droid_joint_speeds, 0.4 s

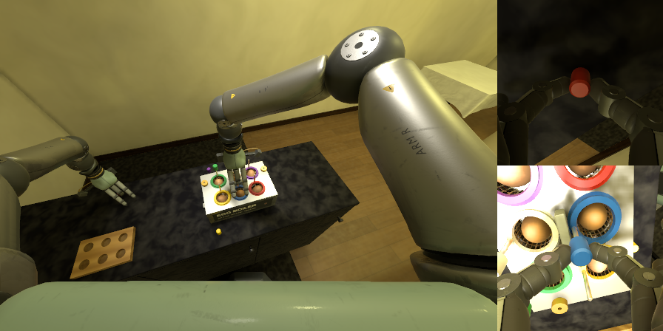R joints 110 -7 -125 82 -58 31 -12, 501 49 1068, -11 -5 -99, -97 -19 12, 11, tips 0 -15 143, 23 77 145, 0 14 146, -23 78 145. L joints 80 52 -125 42 -54 25 -32, 526 628 906, -1 -1 -100, 53 85 -1, 13, tips 0 16 145, 23 -79 145, 0 -15 146, -23 -78 145. Torso joints 889. Base. Head 0 52. Camera 132 5 1613, 62 0 -79, 0 -100 0

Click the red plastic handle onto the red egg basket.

[-0.02, -0.06, -0.03, -0.08, -0.02, 0.05, -0.02, 1.00, 0.000, 0.000, 0.000, 0.000, 0.000, 0.000, 0.000, 0.000, 0.000, 0.000, 0.000, 0.000, 0.00, 0.00, 0.00, -0.01, 0.00, 0.01, 0.00, 1.00, 0.000, 0.000, 0.000, 0.000, 0.000, 0.000, 0.000, 0.000, 0.000, 0.000, 0.000, 0.000, 0.000, 0.000, 0.000, 0.000, 0.00, 0.00]
